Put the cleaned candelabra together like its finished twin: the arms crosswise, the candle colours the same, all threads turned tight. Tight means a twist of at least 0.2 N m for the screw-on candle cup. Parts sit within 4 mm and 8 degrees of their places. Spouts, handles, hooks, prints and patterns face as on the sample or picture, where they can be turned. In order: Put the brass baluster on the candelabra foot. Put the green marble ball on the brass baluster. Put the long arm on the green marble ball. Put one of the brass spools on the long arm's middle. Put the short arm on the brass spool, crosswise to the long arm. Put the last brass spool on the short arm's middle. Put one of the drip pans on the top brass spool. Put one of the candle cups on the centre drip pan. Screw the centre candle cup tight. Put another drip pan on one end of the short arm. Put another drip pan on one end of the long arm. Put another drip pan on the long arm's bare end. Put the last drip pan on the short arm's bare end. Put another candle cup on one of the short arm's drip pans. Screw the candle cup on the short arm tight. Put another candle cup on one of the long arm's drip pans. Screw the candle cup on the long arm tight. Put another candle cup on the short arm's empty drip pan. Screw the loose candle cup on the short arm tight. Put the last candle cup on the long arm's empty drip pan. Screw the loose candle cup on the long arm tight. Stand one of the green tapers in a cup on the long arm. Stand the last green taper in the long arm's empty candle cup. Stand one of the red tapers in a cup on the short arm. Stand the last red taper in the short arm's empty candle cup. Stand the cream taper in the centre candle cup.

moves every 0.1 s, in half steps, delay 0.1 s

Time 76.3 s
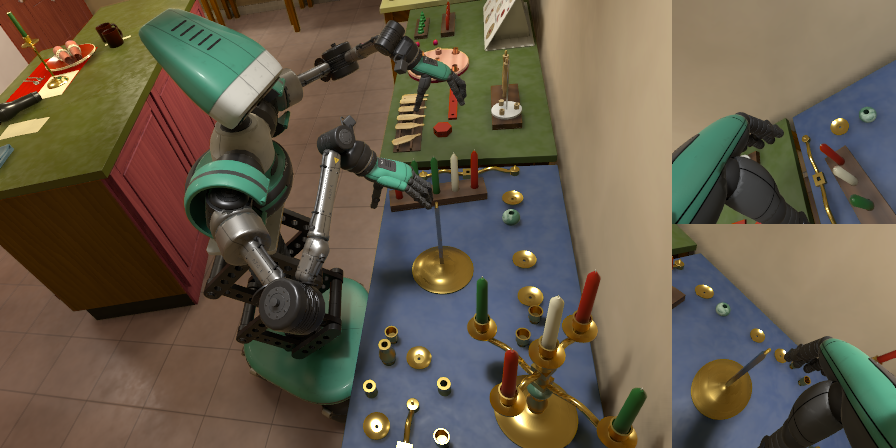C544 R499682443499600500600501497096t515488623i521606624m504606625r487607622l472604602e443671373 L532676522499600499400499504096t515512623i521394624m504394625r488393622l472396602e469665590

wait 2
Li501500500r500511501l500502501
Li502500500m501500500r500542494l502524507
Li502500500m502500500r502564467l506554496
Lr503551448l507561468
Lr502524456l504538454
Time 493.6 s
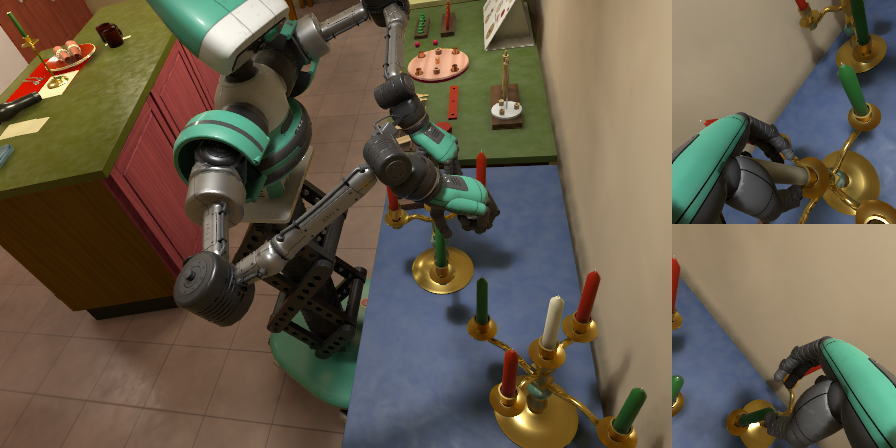C544 R524650387501600500599499515035t515522624i524572625m506572626r490540566l478539559e425633359 L518675446488599509416485551028t515475624i524432626m506432625r490459565l478461559e508609540

L499530504
L501512504t499500500
L501488504502500502500
L500456502497500496500
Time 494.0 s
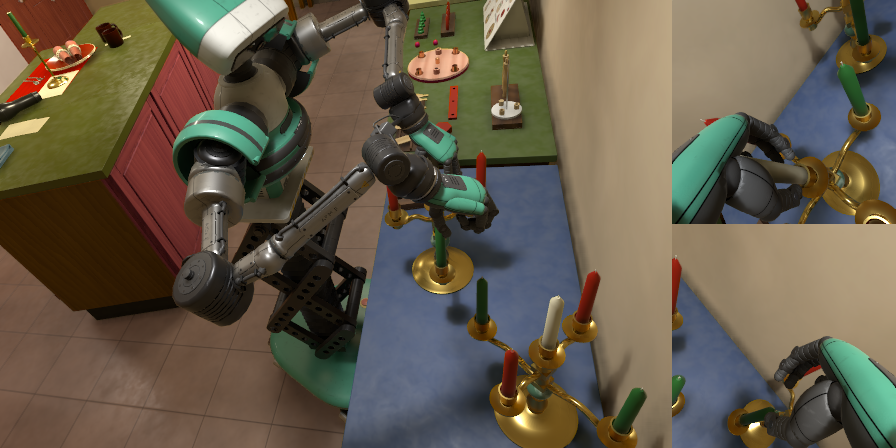C544 R524650387501600500599499515035t515522624i524572625m506572626r490540566l478539559e425633359 L518675447487599509416485551027t515474624i524432626m506432625r490460566l478461559e508609540

L498420500492500491500e487462517
L494402503492500489500
L495400505492500487500
L497408505492500487500
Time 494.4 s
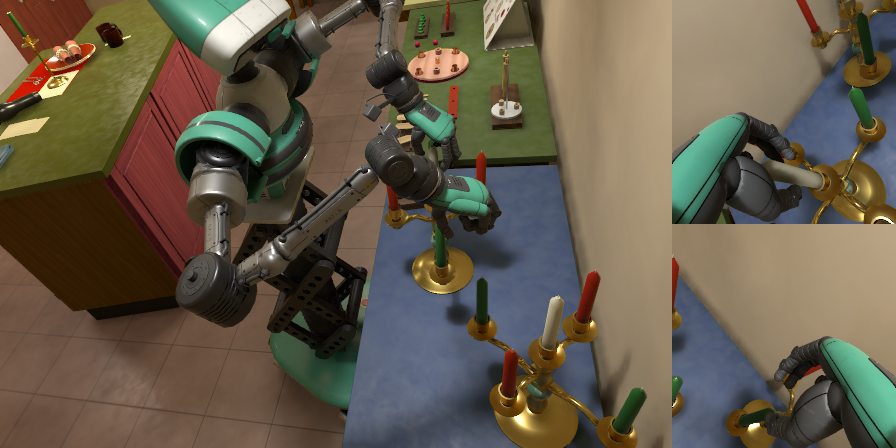C544 R524650387500600501599499515035t515522624i524572625m506572626r490540566l478539559e425634359 L518660447493600505415491552027t514474624i524432626m506432625r490460566l478461559e506604543

L498420502492500489500
L500450500t501500500
hold
L500498500500500500500
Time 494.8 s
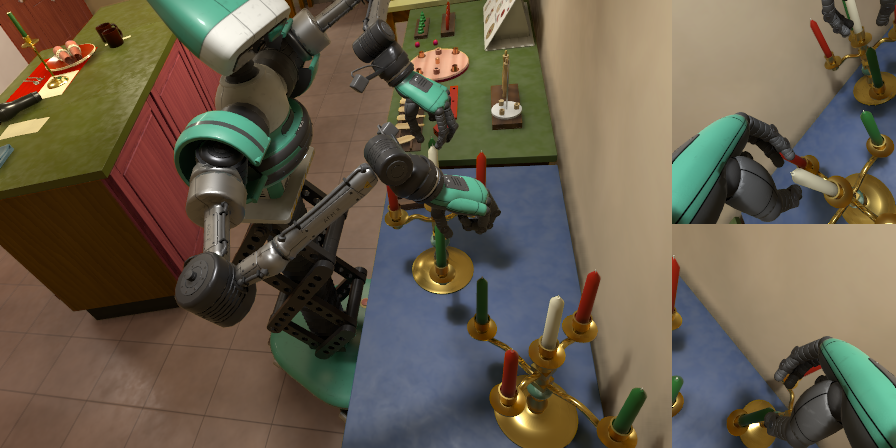C544 R524650387501600501599499515035t515522624i524572625m506572626r490540566l478539559e425633359 L518647447499600500415499552027t515474624i524432626m506432625r490460566l478461559e504598547

hold
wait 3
L500502500
hold
hold
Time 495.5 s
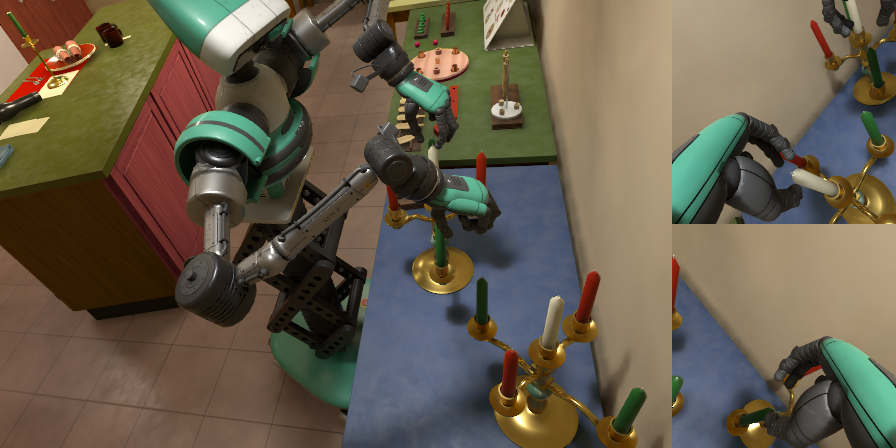C544 R524650387501600501599499515035t515522624i524572625m506572626r490540566l478539559e425634359 L518647447499600500415499552027t515474624i524432626m506432625r490460566l478461559e504598547

hold
L506482511t500506500i500495500m500495500e494490511
L513466526t500511500i500489500m500489500e491488526
L528464554t500511500e489496553
L541480578e489510573
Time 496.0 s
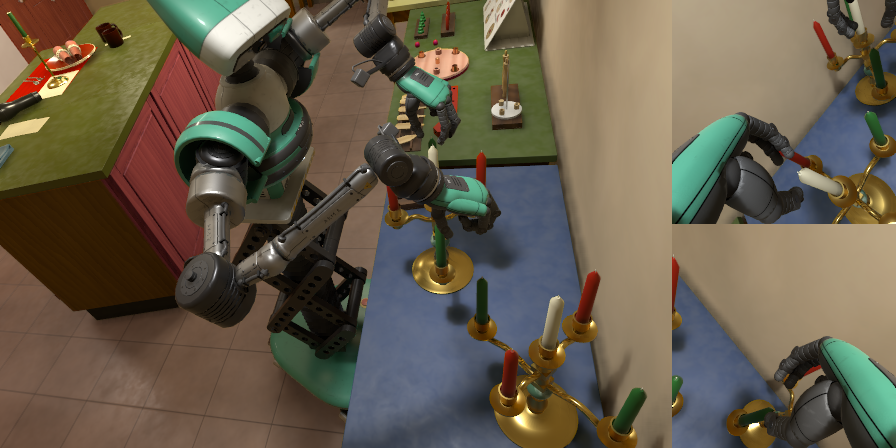C544 R524650387501600501599499515035t515522624i524572625m506572626r490540566l478539559e425633359 L519644449499600500415499552037t515479624i524427626m506427625r490460566l478461559e503597549

L547490593e485520586
L548498597e481526587
L546502597e477530584
L548504595e472528580
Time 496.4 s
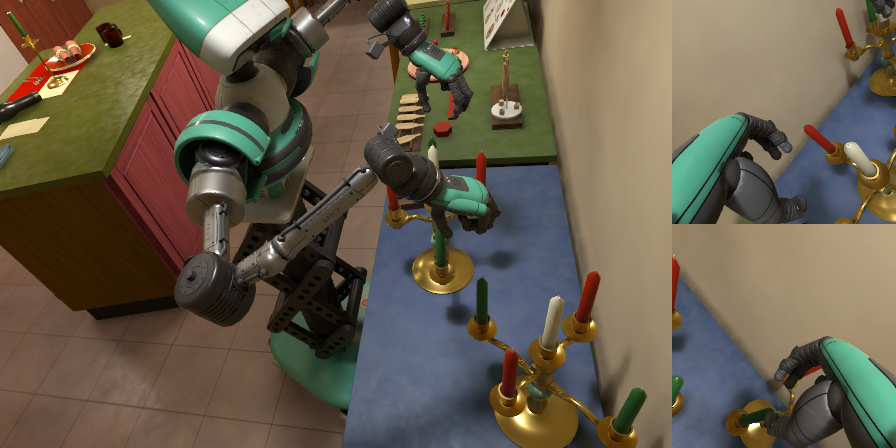C544 R524651387500600501599499515035t515522624i524572625m506572626r490540566l478539559e425633359 L528642466499600500415499552050t515486624i524421626m506421625r490460566l478461559e500600565

L546510595
L546510595
L544516596
L543520592
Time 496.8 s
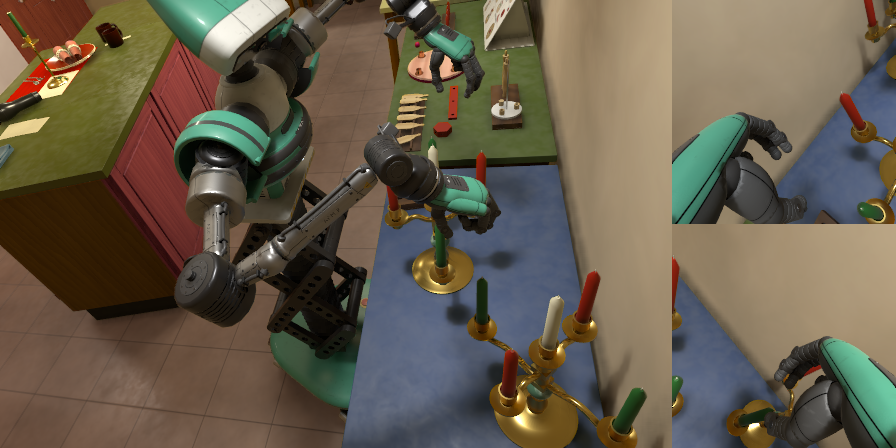C544 R524650387501600501599499515035t515522624i524572625m506572626r490540566l478539559e425633359 L538643485499600500415499552050t515486624i524421626m506421625r490460566l478461559e495607580

L539530580
L530536564
L517526536e482510522
L506512513
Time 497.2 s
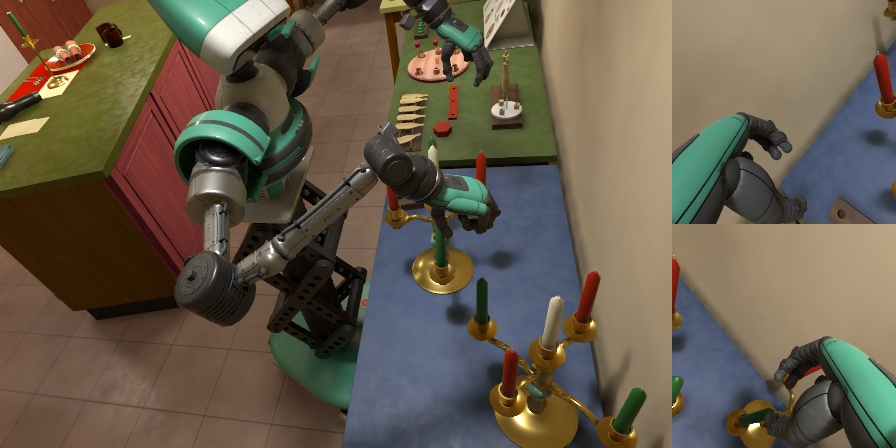C544 R524650387501600501599499515035t515522624i524572625m506572626r490540566l478539559e425633359 L546648501499600500415499552050t515486624i524421626m506421625r490460566l478461559e489614590

hold
hold
hold
hold
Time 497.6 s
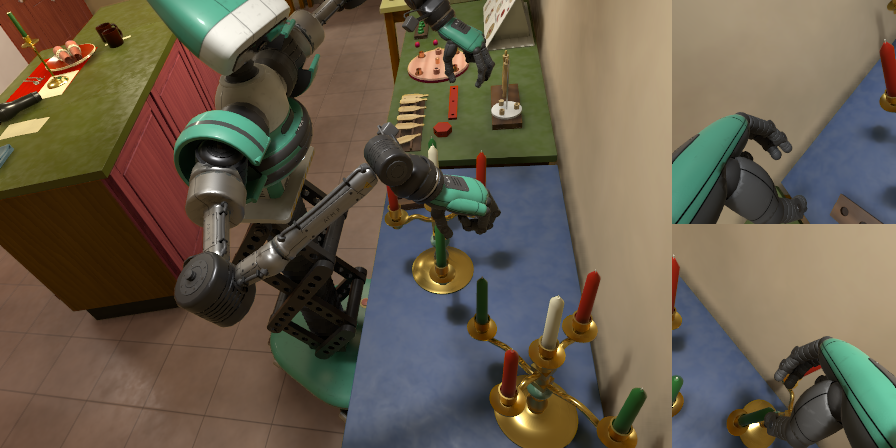C544 R524650387501600501599499515035t515522624i524572625m506572626r490540566l478539559e425633359 L547650503499600500415499552050t515486624i524421626m506421625r490460566l478461559e488614591

hold
hold
hold
L500498500500502500500
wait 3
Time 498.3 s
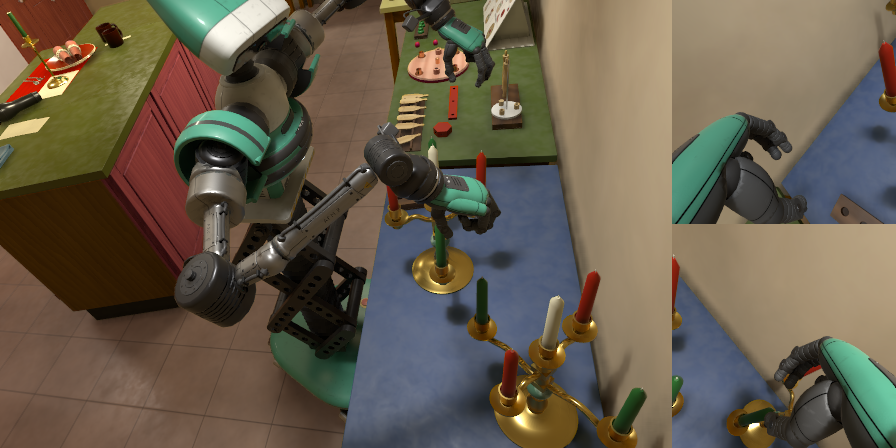C544 R524650387501600501599499515035t515522624i524572625m506572626r490540566l478539559e425633359 L547650503499600500415499553050t515486624i524421626m506421625r490460566l478461559e488614591

hold
hold
hold
hold
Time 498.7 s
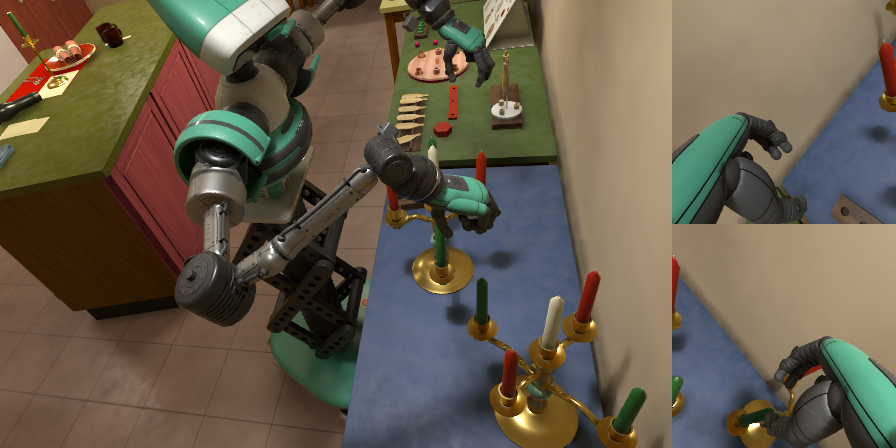C544 R524650387501600501599499515035t515522624i524572625m506572626r490540566l478539559e425633359 L547650503499600500415499553050t515486624i524421626m506421625r490460566l478461559e488614591

hold
hold
hold
hold
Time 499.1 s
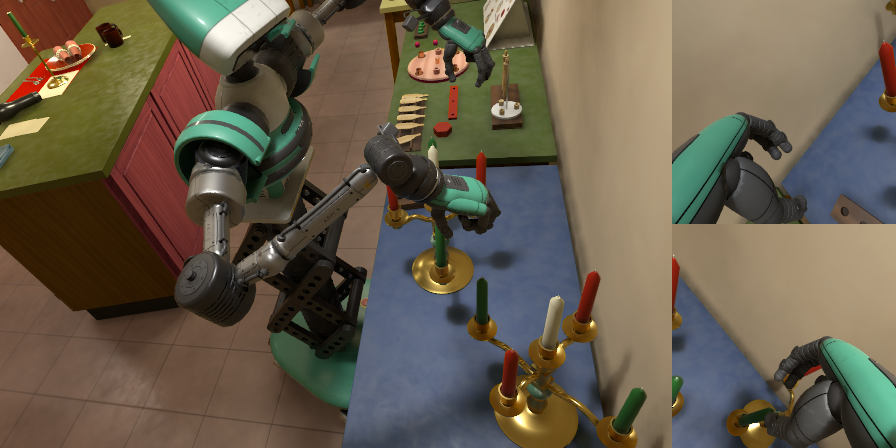C544 R524650387501600501599499515035t515522624i524572625m506572626r490540566l478539559e425633359 L547650503499600500415499553050t515486624i524421626m506421625r490460566l478461559e488614591

done
